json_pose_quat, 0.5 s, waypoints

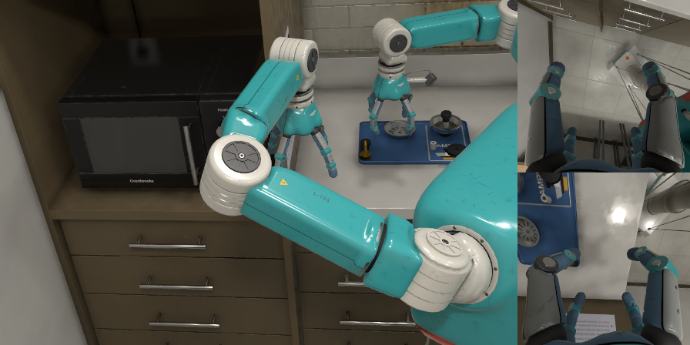R 444 -275 178, 0 0 -100, 16 99 0, 86, tips 0 -50 123, 50 0 123, 0 50 123, -50 0 123. L 405 109 304, 0 0 -100, 0 -100 0, 126, tips 0 73 123, 73 0 123, 0 -73 123, -73 0 123. Base. Camera -323 985 1073, 57 -59 -57, -76 -64 -9
{"right": {"position": [0.444, -0.275, 0.178], "rotation": [0.002, -0.080, -0.997, 0.001], "gripper": 0.086, "thumb": [0.000, -0.050, 0.123], "index": [0.050, 0.000, 0.123], "middle": [0.000, 0.050, 0.123], "ring": [-0.050, 0.000, 0.123]}, "left": {"position": [0.405, 0.109, 0.304], "rotation": [0.000, -1.000, 0.000, 0.000], "gripper": 0.126, "thumb": [0.000, 0.073, 0.123], "index": [0.073, 0.000, 0.123], "middle": [0.000, -0.073, 0.123], "ring": [-0.073, 0.000, 0.123]}, "base": [0.000, 0.000, 0.000]}

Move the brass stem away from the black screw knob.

{"right": {"position": [0.479, -0.293, 0.144], "rotation": [0.003, -0.111, -0.994, 0.003], "gripper": 0.069, "thumb": [0.000, -0.041, 0.123], "index": [0.041, 0.000, 0.123], "middle": [0.000, 0.041, 0.123], "ring": [-0.041, 0.000, 0.123]}}
